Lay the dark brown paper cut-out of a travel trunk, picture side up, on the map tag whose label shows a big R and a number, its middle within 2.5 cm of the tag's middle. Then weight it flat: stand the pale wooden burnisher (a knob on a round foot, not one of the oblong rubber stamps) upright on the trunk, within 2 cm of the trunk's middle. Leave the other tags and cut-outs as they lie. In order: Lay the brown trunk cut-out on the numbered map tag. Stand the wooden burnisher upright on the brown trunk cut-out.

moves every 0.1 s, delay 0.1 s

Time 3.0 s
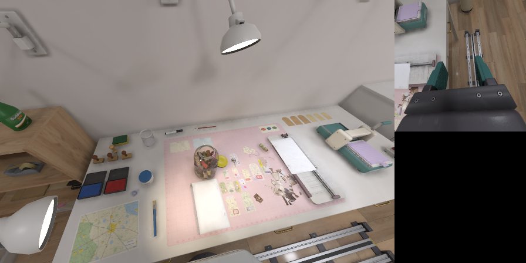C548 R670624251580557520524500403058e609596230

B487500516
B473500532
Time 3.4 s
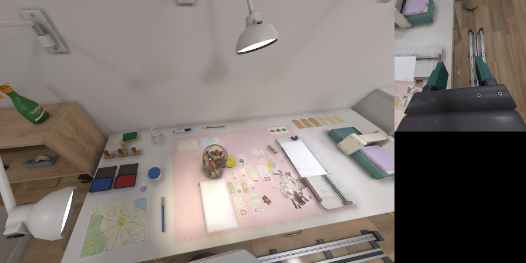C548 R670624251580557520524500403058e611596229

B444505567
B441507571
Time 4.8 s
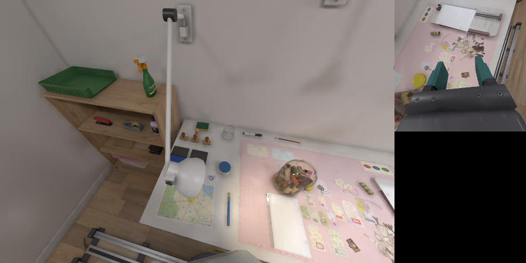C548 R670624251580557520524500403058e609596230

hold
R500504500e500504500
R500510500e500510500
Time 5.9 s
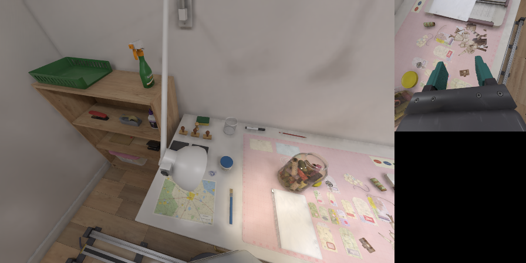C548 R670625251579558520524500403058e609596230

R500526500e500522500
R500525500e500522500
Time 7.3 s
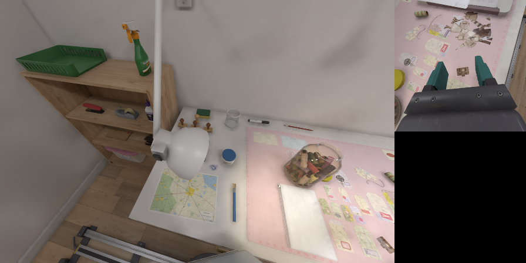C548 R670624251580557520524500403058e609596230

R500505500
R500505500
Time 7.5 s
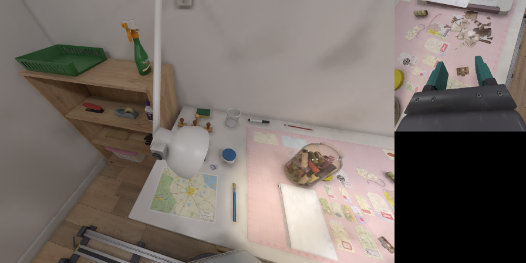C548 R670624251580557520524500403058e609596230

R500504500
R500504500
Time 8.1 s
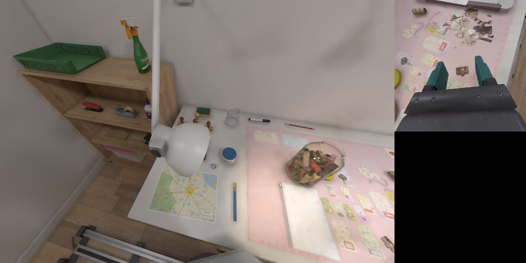C548 R670624251580557520524500403058e609596230

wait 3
R499500502 B500500499
R498500504500499500500 B500500497
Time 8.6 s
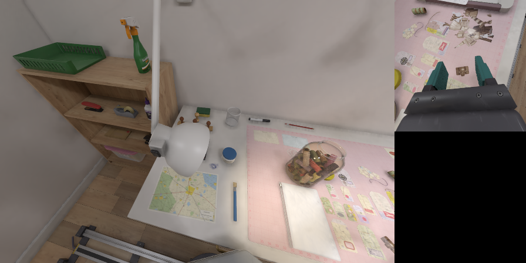C548 R670624251580557520524500403058e609596230

R498500506 B500500494
R497500507500499500500 B500500492
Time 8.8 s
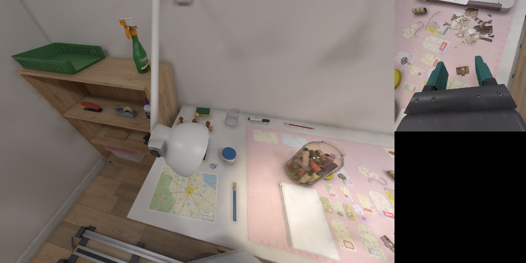C548 R670624252580557520525500403058e609596231

R496500509500498500500 B500500491
R495500511500497500500 B500500489
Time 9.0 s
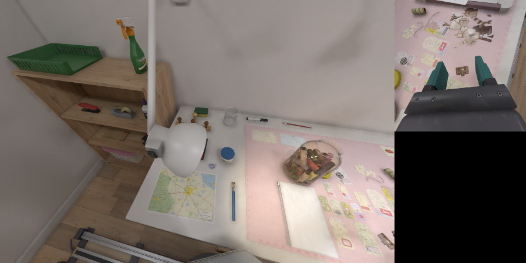C548 R669624253579557521526500403058e608596232

R494500514500497500500 B500500487
R494500515500497500500 B500500485
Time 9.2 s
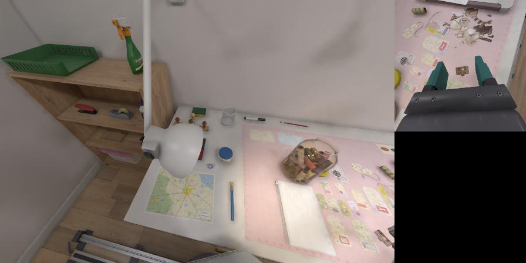C548 R668624256579557523528500404058e607596233

R493500517500497500500 B500500484
R492500518500497500500 B500500482
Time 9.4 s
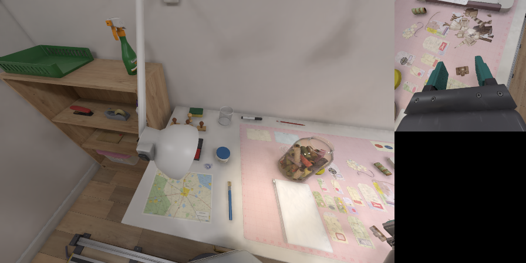C548 R667624260578557524530500405058e607596235

R490500519500496500500 B500500481
R489501519500496500500 B500500479
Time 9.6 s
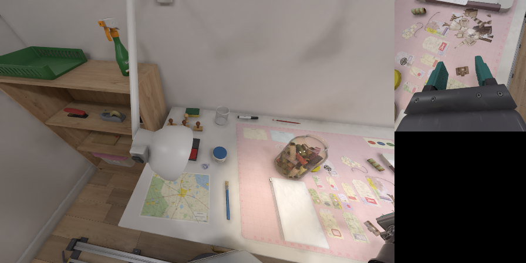C548 R665624264578557526532500405058e605596238

R489500520500495500500 B500500478
R489500521500495500500 B500500478
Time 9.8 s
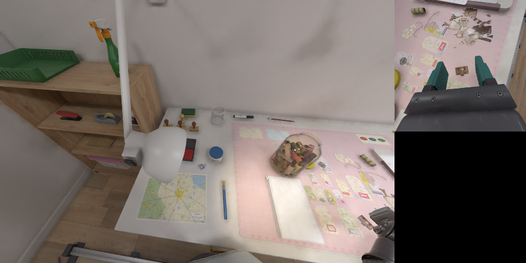C548 R662624268577557528535500406058e604596240

R487500522501495500500 B500500477
R486500523501495500500 B500500476
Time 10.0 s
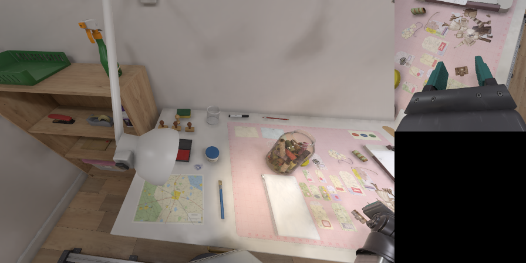C548 R660624272576557531538499408058e602596243

R486500523500495500500 B500500476
R486501522500495500500 B500500476
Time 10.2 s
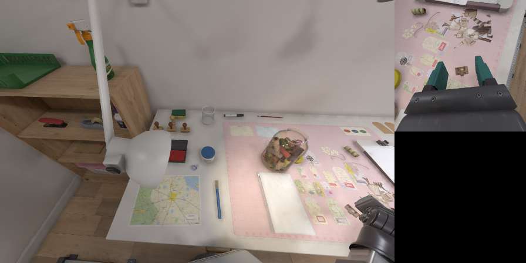C548 R657624277575557534542500409058e600596246

R486501522500495500500 B500500476
R485500522500495500500 B500500476
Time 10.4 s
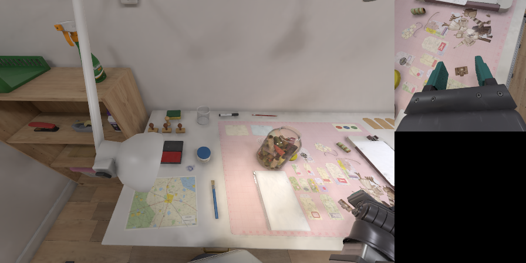C548 R654624282573557537545500411058e599596248

R484500521500496500500 B501500476
R484500520500496500500 B501500476
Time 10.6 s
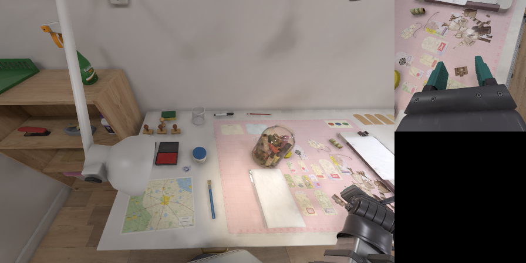C548 R651624287572557539548500412058e597596251

R486501519500495500500 B500500477
R486500518501495500500 B499500479
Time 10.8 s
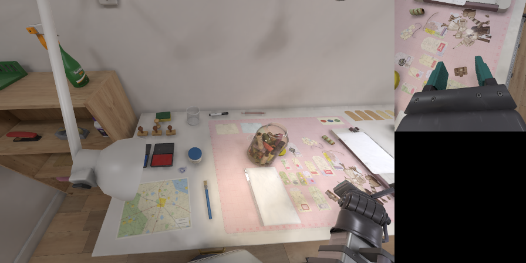C548 R647624291571557541550499414058e594596254

R485500518501496500500 B500500479
R486500516500496500500 B500500481
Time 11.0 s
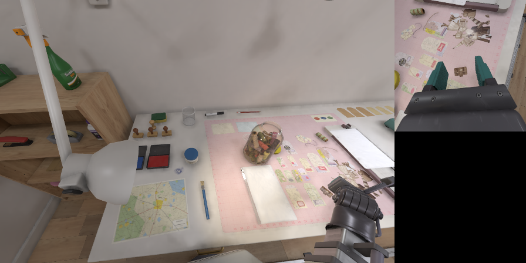C548 R644624295570557544553500415058e593596256

R487501515500496500500 B500500482
R488500513500497500500 B500500483
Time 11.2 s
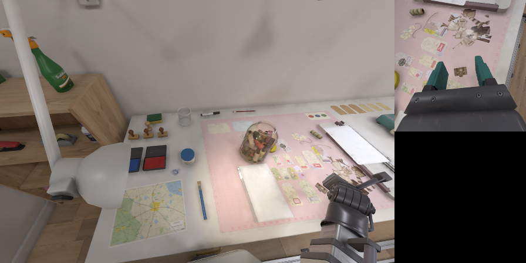C548 R641624298568557546556500417058e591596258

R489500512500497500500 B500500484
R491500510500497500500 B500500487
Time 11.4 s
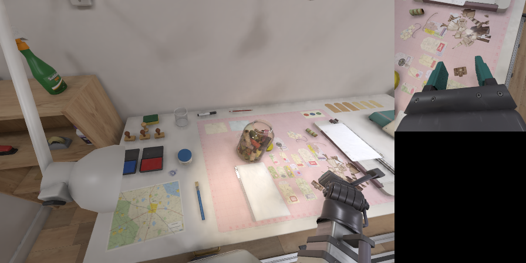C548 R639624301567557547557500418058e589596259

R491500509500497500500 B500500489
R492500508 B500500490
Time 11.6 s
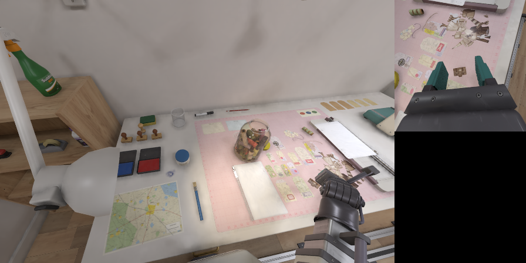C548 R637624303566557548559500419058e588596261

R494500506500499500500 B500500492
R496500504500499500500 B500500494
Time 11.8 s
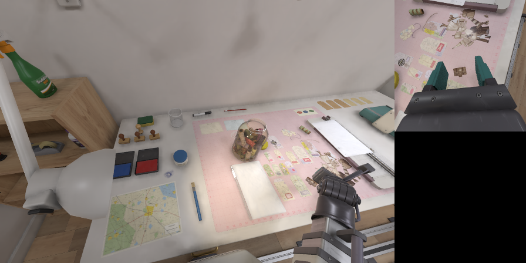C548 R635624305566557549560499420058e587596262

R498500503
B500500498
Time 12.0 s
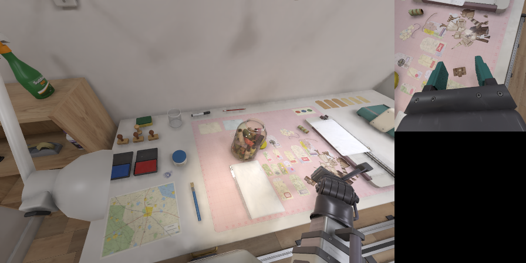C548 R634624306566557549560499420058e587596262

R499500500
hold
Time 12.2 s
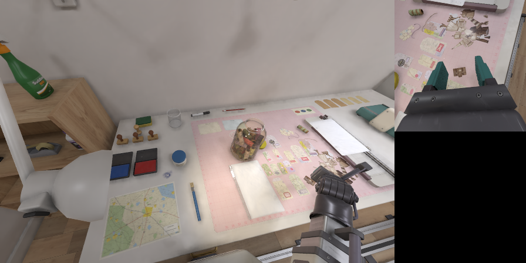C548 R634624306566557550561499420058e587596262

hold
hold
R500502500
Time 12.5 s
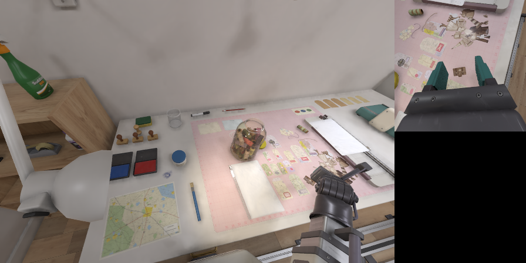C548 R634624306566557550561500420058e587596262

R500508500e500508500
R500516500e500516500
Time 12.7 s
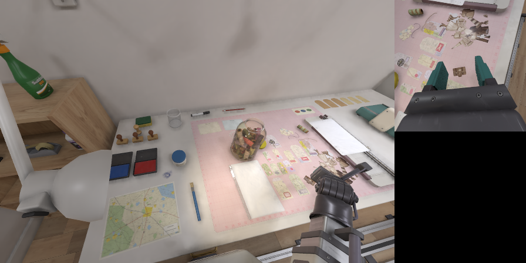C548 R634624306566557550561500420058e587596262

R500523500e501521501
R500526500e501523501
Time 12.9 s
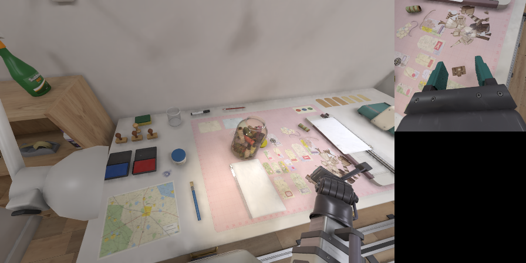C548 R634624306565557550561500420058e587595262

R500523500e500522500
R500517500e499518500
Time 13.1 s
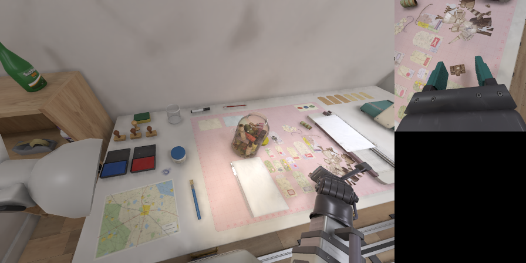C548 R634624306565558549561500420058e587595262

R500508500e500509500
hold
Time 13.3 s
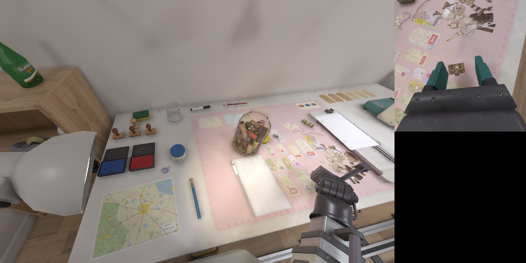C548 R634624306566557550561499420058e587596262

hold
R501501502500500501496
R502502505499500502500
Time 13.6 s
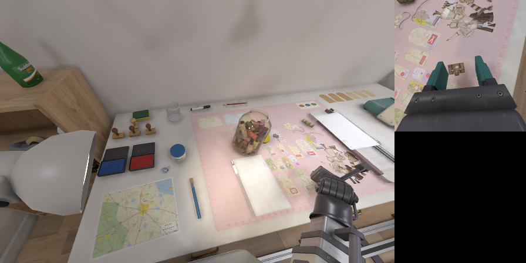C548 R634624306566557550561500420058e587596262

R503504508498499502500
R504506510497499503500
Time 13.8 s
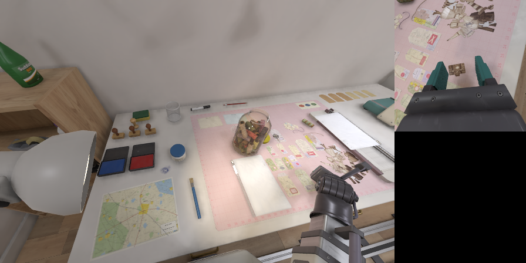C548 R635625307565558549561500420058e587596263

R504508511497499505500
R504510511496499506500
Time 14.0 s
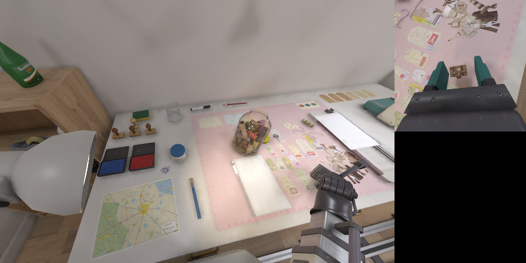C548 R635626309563560549561499421054e589596266

R504510508495499506500
R503509506496499505500
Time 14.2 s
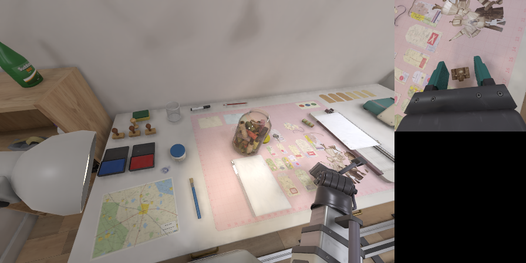C548 R636628311560564547562500421054e591596269

R501507503497500505500
R500506501497500504500
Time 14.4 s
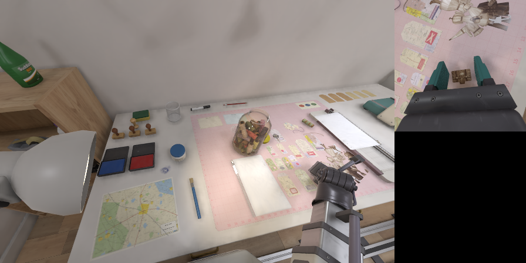C548 R637630313557568546562500422054e593596271

R500504501498500503500
R501503501498500502500
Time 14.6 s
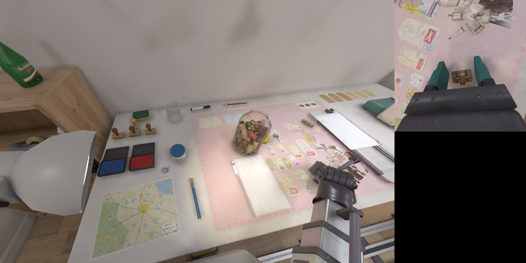C548 R637631313555571544562500422054e594596272

hold
hold
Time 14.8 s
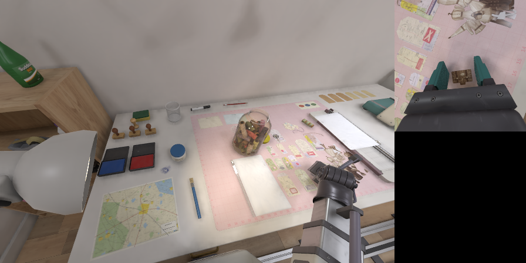C548 R637631313554572543562500422054e595596273

R501502500500500501487
hold
hold
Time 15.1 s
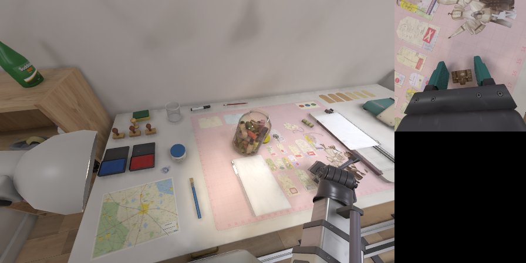C548 R637631313554572543562500422054e595596273

R501502501499500501500
hold
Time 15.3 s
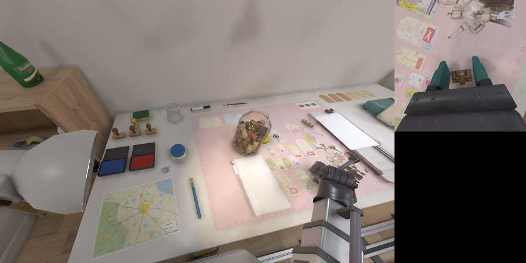C548 R637631313554572543562500422045e595596273

hold
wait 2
R501500501501500499500
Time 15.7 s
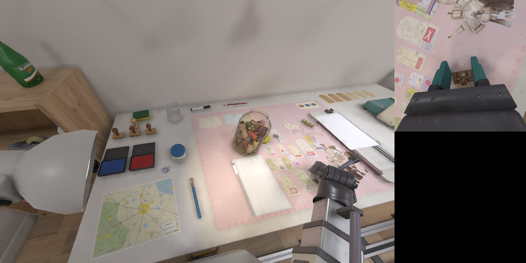C548 R637631313554572543562500422043e595596273

R499496501503500497500
R493491501505500494500
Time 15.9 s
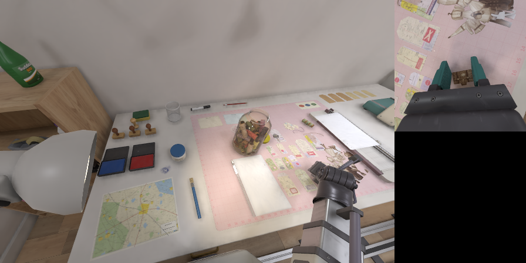C548 R637631313555571544562500422043e595596272

R486487500506500492500
R478488499505499493500
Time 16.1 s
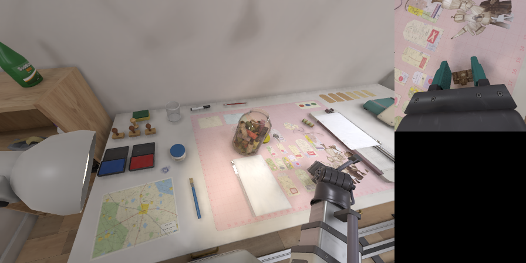C548 R635629313559566547562500422043e592596271

R474492498504499496500
R476496498502499498500
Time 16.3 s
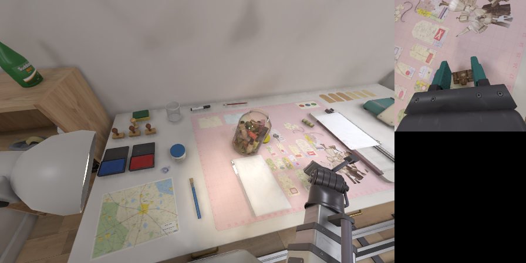C548 R630626313561562549563500422043e587596269

R480498498
R486500498
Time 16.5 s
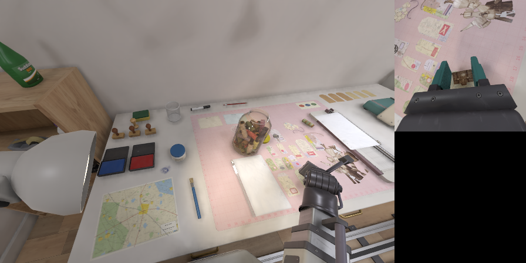C548 R625626312562560550563500423043e582596267

R491500499
hold
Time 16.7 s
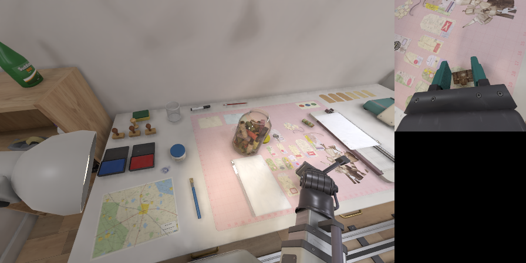C548 R622626312562560550563500423043e579596266

R499500500
hold
